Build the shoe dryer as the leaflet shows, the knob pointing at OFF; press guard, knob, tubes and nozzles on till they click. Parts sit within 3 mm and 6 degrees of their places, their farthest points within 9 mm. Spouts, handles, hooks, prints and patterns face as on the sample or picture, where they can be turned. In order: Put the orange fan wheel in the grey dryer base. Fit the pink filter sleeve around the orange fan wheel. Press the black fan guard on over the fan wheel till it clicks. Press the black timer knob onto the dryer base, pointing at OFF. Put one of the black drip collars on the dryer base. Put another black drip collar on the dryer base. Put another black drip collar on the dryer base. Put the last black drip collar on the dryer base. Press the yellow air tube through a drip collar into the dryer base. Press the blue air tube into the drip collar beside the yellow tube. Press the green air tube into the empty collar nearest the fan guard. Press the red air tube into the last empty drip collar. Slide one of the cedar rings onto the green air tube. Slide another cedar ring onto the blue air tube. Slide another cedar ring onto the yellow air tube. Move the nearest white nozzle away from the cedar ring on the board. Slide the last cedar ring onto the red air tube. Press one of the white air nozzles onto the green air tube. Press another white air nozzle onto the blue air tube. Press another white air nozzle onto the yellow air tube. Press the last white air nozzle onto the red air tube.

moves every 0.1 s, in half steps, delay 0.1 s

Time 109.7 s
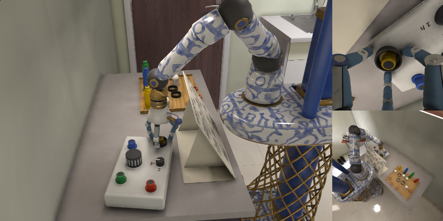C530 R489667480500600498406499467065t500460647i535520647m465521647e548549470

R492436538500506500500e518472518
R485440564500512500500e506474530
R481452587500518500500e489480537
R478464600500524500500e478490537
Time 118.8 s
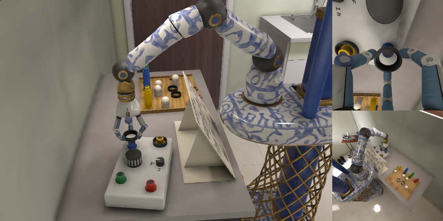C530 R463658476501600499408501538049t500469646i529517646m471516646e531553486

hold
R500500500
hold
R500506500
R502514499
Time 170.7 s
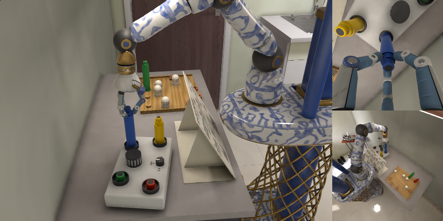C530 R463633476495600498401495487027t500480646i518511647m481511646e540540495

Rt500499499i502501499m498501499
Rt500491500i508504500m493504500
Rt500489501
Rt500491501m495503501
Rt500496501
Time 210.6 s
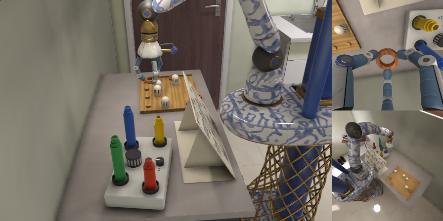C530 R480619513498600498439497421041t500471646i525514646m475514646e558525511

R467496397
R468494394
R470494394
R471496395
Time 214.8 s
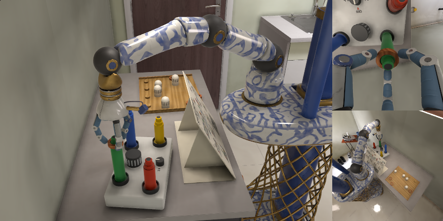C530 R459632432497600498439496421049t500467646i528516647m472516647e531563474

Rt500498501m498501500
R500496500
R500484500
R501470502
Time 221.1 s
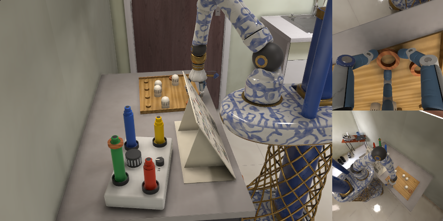C530 R533681594499600500432499427045t500471647i527515647m473516647e547545561

Rt500505498i493496498m506496498
Rt500509496i488493495m512493495
Rt500512495i486492494m515492494
R500496500t500511496
R500484500
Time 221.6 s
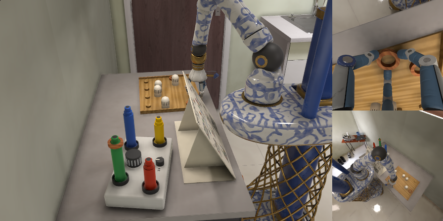C530 R533681594499600500432499427041t500473646i525515646m474515646e547545561

R497468499i487492495
R491444493m513492495
R479426485
R463418472
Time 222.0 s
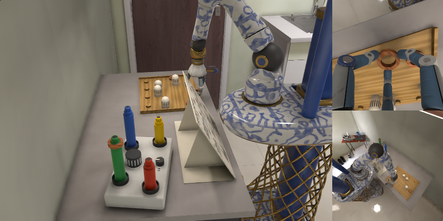C530 R532672593499600500432499427041t500473646i525515646m474515646e549540556

R447420459
R435430451
R426440446497500499500
R421452444
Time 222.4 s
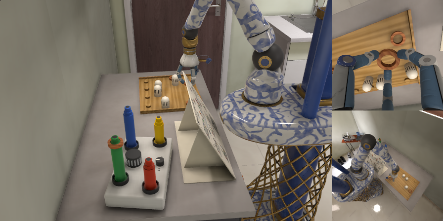C530 R520656584499600500432500427041t500473646i525515646m474515646e551532542

R418458441
R418464436
R418468436
R419470434
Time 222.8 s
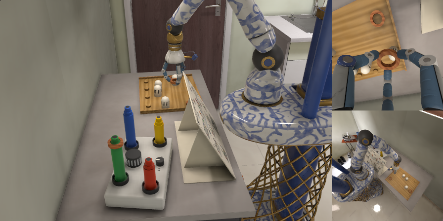C530 R503647570500600499432499427041t500473646i525515646m474515646e550530532

R422470430
R426468424
R433468419e485506458
R438468415
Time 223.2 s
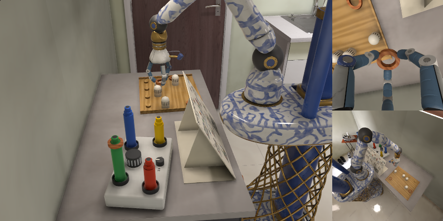C530 R487640555500600499432500427041t500473646i525515646m474515646e546531525

R442468411
R449468411500498500500
R454468408
R461470404
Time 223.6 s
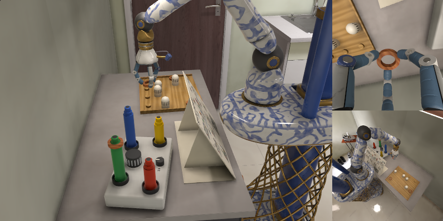C530 R475634536501600499432500426041t500473646i525515646m474515646e544532517

R466470400
R472470399i487491495m514493495
R478470399
R482472397498500501500
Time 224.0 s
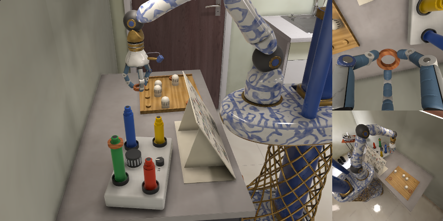C530 R469627514501600500433500426041t500473646i525514646m475515646e544533509

R481472395
R481474395
R482478397
R484486403
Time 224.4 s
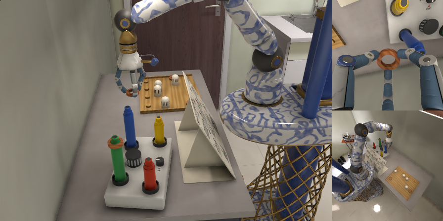C530 R465621492501600499433500426041t500473646i526514646m475516646e543535502

R485496415
R490508444m512491495
R494514470e494512481
R497510488
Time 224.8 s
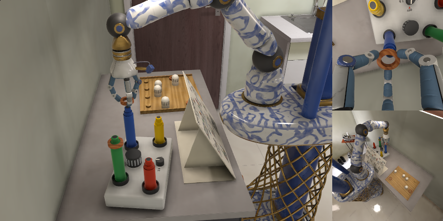C530 R463621477501600499433500426041t500473646i526514646m475515646e540540495

hold
hold
hold
R502508504
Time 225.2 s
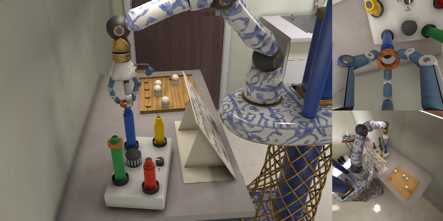C530 R463622476501600499433500426041t500473646i526514646m475515646e540540493

R502516506
R502518504
R501518502
R500526500
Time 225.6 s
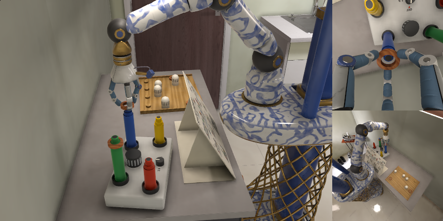C530 R463625476501600499433499426041t500473646i526514646m475515646e539541494

R500532500
R500528500
R501518502
R501510502
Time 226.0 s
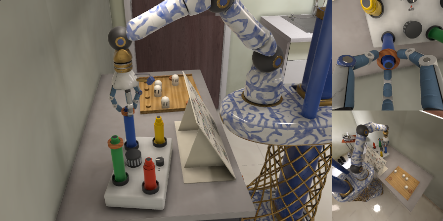C530 R463631476501600499433500426041t500473646i526514646m475515646e538542493

hold
R500500500
hold
Rt500508498i490494496m510494497
Rt500503499i496498499m503498499
Rt500499500i501500500m499500500
Rt500499500i501501500m499501500
Rt500498500i502501500m499501500
Rt500498500i502501500m498501500
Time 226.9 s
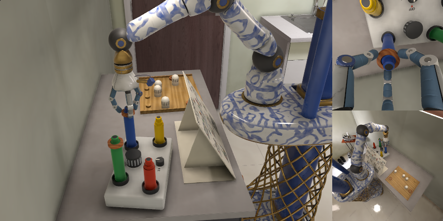C530 R463632476501600499433500426046t500470647i528516647m473516646e538542493

Rt500493500i505503500m495503500
Ri504502500m496502500
hold
Ri501501500
R500496500
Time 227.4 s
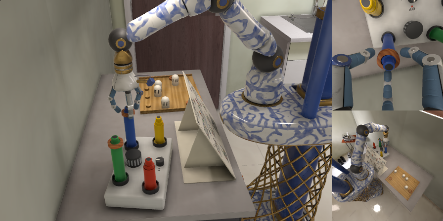C530 R463632476501600499433500426056t500464647i532518647m469518646e538542493

R500486500
R501470502
R504446509
R508430520500502500500
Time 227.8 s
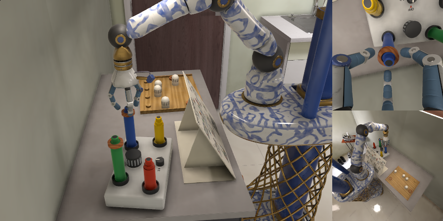C530 R463628477500600499433499426057t500464647i532518647m469518646e539541493

R516428545500506500500
R523436568500512500500
R531458587500516500500
R536478593500520500500
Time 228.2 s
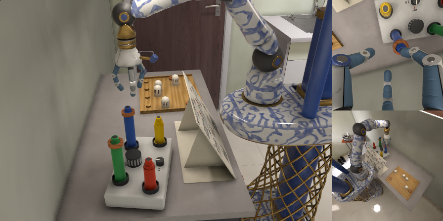C530 R467614488500600499428499430057t500464647i532518647m469518646e545535499

R537496597499524498500
R537506597501526497500
R538512599502526499500
R541512596502526499500
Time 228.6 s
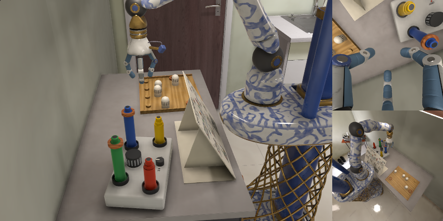C530 R474613508500600498417499444057t500464647i532518647m469518646e552529507

R545512596500526500500
R548514593500526500500
R551514589501526497500
R555514588501526497500
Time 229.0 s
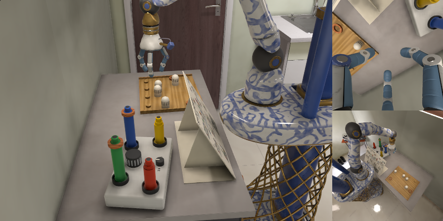C530 R484616529499600498408499461057t500464647i532518647m469518646e558525513

R558514584502526499500
R564512582502526499500
R566512579502526499500
R569514580500526500500
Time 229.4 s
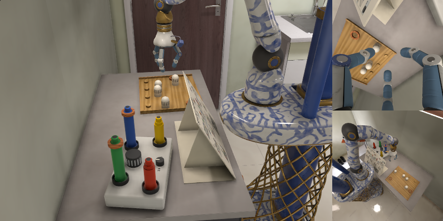C530 R497619547499600499402499480057t500464647i532518647m469518646e564522518

R570520577500526500500
R568530572501526497500
R563546565501526497500e490504508
R556562559502526499500
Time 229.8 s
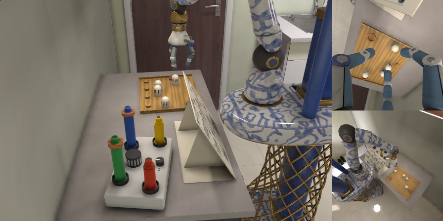C530 R511625563499600499400499499057t500464647i532518647m469518646e569521522

R546574548502526499500
R538584541502526499500
R530594531502522499500
R522598523500518500500
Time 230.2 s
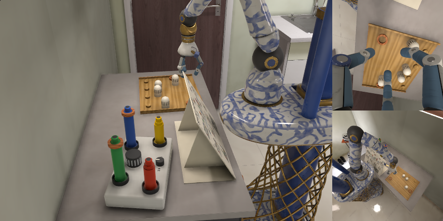C530 R520642573500600499402500518057t500464647i532518647m469518646e560524525

R517600515500514500500
R511602511501510502500
R507592506501506502500
R503580503
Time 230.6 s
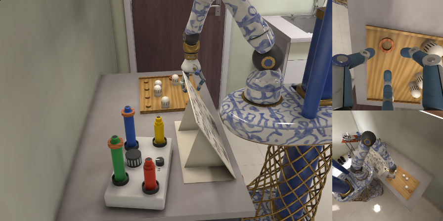C530 R524664576500600499404500527057t500464647i532518647m469518646e547533534

R501558502
R500536500
R499516498
hold
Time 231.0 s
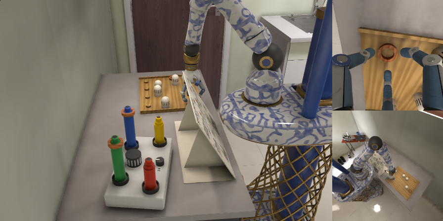C530 R524675577499600499404500528057t500464647i532518647m469518646e540540542

R500500500
hold
R500502500
R498514501502502499500
R498526501
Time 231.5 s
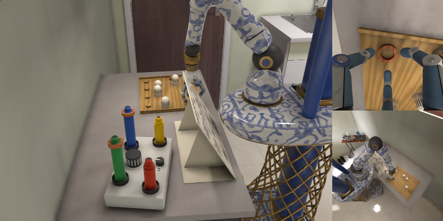C530 R524675577499600499404499528057t500464647i532518647m469518646e540540543

R498528501
R500522500
R502512499
hold
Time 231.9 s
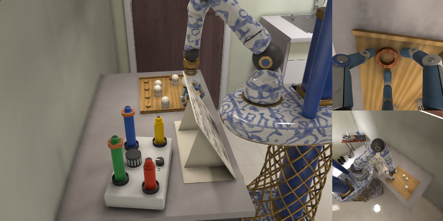C530 R523680577499600500404500529057t500464647i532518647m469518646e537544546

hold
R500500500
Rt500503500i498499500m502499500
Rt500505500i496497500m504498500
Rt500505500
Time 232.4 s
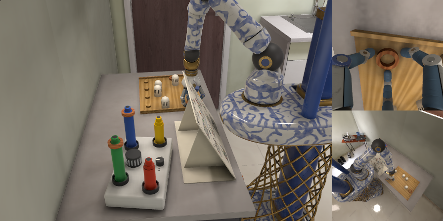C530 R524681577499600500404499529056t500464647i532518647m469518646e537544546

Rt500505500i496498500m504498500
Rt500505500i496498500m504498500
Rt500505500i496498500m504497500
Rt500502500i496498500m504497500
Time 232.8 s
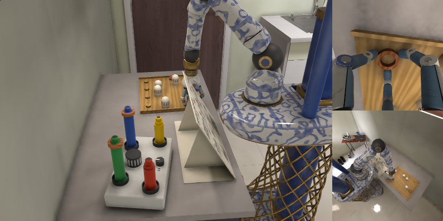C530 R524681577499600500404499529045t500470647i527516647m473516646e537544546

Rt500503498i495497498m504497498
Rt500508497i490494496m510494496
Rt500512496i486492494m514492494
R500498500
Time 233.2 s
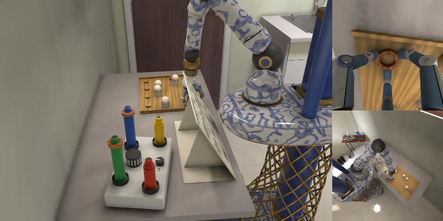C530 R524681577499600500404499529042t500472646i525515646m474514646e538544546

R500484500
R500468500
R500444500e514468455
R500422500e527458444
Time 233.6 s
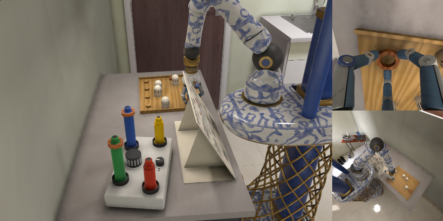C530 R524676577499600500404499529041t500473646i525515646m474515646e539542544

R497404497
R498396496
R496392491
R494392485499498498500
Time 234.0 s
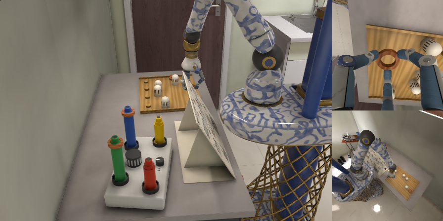C530 R523656576499600500404499529041t500473646i525515646m474515646e547532532

R490396476
R487398468499498498500
R485402457499498498500
R480408445499496498500m514493495
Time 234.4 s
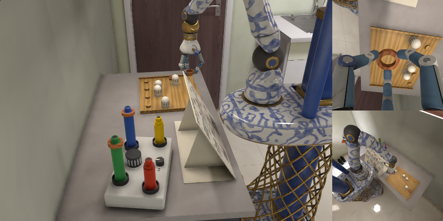C530 R521634570499600500404499527041t500473646i525515646m474515646e564523523

R475420433
R469432424500498500500
R465446415500496500500
R464456407
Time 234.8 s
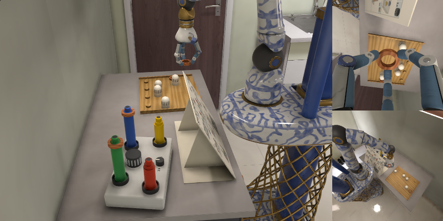C530 R516617556500600500403499525041t500473646i525515646m475515646e580519522

R463470403
R462482401497498499500
R461490399498496501500
R463498398498496501500
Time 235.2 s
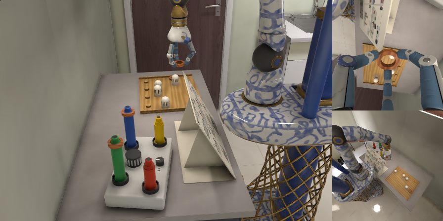C530 R508612535500600500403500523041t500473646i525515646m475515646e583518520

R461504399498496501500
R461508397
R461512397498498501500
R462518401498496501500
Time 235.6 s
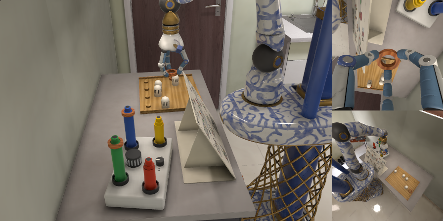C530 R500613513500600500402500521041t500473646i525515646m475515646e577519515

R463526403
R464532405498498501500
R466546410498498501500e452524446
R470560420
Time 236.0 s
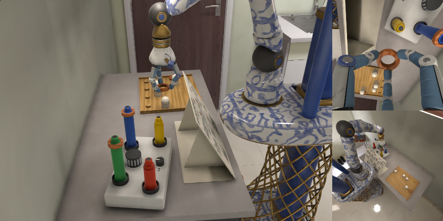C530 R493619492501600500402501519041t500473646i525515646m475515646e567522506

R477568443
R484572466
R491556484
R498538494
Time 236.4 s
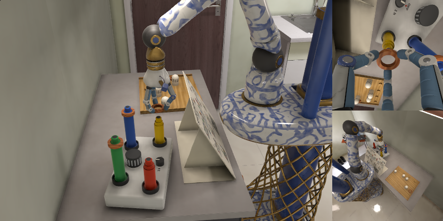C530 R489633481501600500402501518041t500473646i525515646m475515646e558528496

R500518500m514494495
hold
hold
R501500502
hold
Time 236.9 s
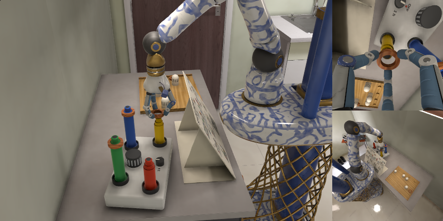C530 R489637480500600499402501518041t500473646i525515646m475515646e555530495

R501506502
R503514501500498500500
R503518501
R503520501
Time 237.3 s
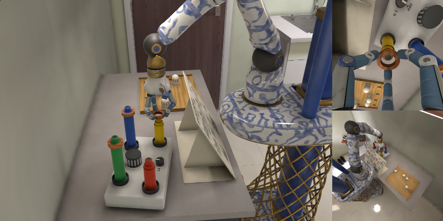C530 R489639481501600499402501518041t500473646i525515646m475515646e555530495

R500526500
R500532500
R500528500
R500518500
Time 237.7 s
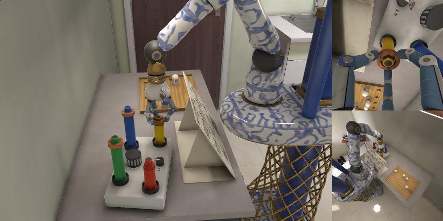C530 R489645481501600499402501518041t500473646i525515646m475515646e552532494

R500510500
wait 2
Rt500507497i489495496m511494496
Rt500502499i496498499m504498499
Rt500499500i501500500m499500500
Rt500499500i501500500m499501500
Rt500498500i501501500m498501500
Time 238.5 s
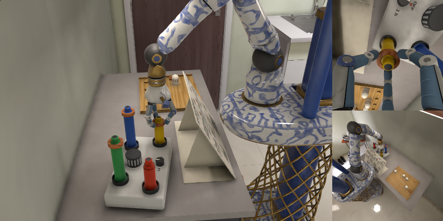C530 R489646481500600499402501518044t500472646i527515647m474516646e551533493

Rt500498500i502501500m498501500
Rt500494500i505503500m495503500
Rt500494500i504502500m496502500
hold
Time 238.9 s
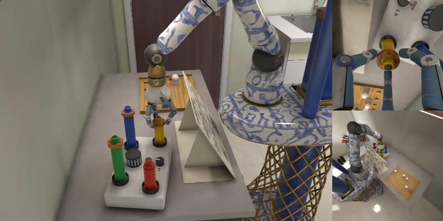C530 R489646481500600499402501518051t500468646i530517647m471518646e551533493

Rm499500500
R500496500
R501484502
R502470504
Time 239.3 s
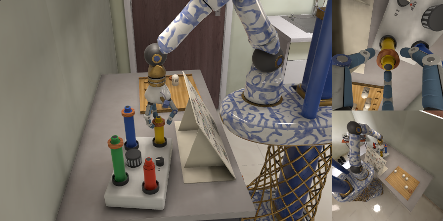C530 R489646481501600499402501518056t500464646i531518647m469518646e551532493

R499448513
R498434527500498500500
R498436555500496500500
R497450579500492500500
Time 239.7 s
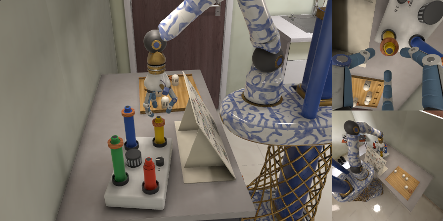C530 R489634485500600499401500516056t500464646i531518647m469518646e556529497

R496470597500490500500
R495488605502486499500
R495502605502484499500
R495512605502482499500
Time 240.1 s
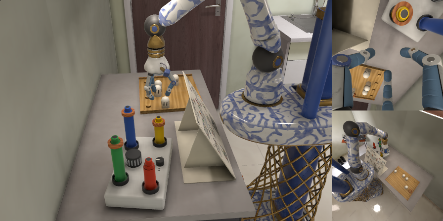C530 R488629505500600499400500508056t500464646i531518647m469518646e559526505

R495518605502480499500
R495522605502480499500
R497522605500482500500
R502522605500482500500
